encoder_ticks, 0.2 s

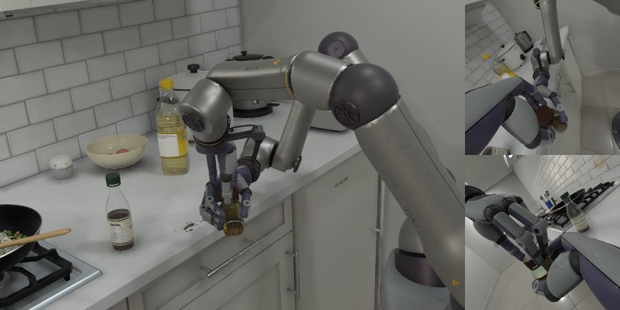R joints 9 26 133 -90 -54 96, 450 -60 993, -30 90 -31, 95 32 0, 30, tips 16 27 136, 24 73 137, 5 75 136, -14 78 133. L joints -35 33 79 15 57 -56, 454 -64 1042, -3 -1 -100, -9 100 -1, 49, tips 16 -19 137, 25 -84 138, 5 -84 138, -11 -30 88. Camera 286 935 1505, 14 -92 -35, -99 -13 -7
2149,2349,3556,1020,1430,3146,30,16,27,136,24,73,137,5,75,136,-14,78,133,1648,2423,2941,2224,2702,1407,49,16,-19,137,25,-84,138,5,-84,138,-11,-30,88

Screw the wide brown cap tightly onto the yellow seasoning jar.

2149,2349,3556,1020,1430,3146,16,17,54,127,24,60,133,5,67,133,-14,70,131,1642,2429,2934,2223,2702,1412,49,16,-19,137,26,-84,138,5,-84,138,-11,-31,87
